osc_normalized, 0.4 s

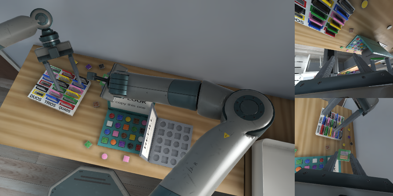R 604 -90 230, 41 35 -84, 91 -25 34, 49. L 569 67 214, -61 -36 -71, 50 -87 0, 76. Camera 251 -254 978, 38 -2 -93, 14 -99 7

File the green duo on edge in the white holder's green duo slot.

[-0.207, 0.289, -0.103, -0.072, -0.254, 0.382, 0.41, 0.000, 0.000, 0.000, 0.000, 0.000, 0.000, -0.19]
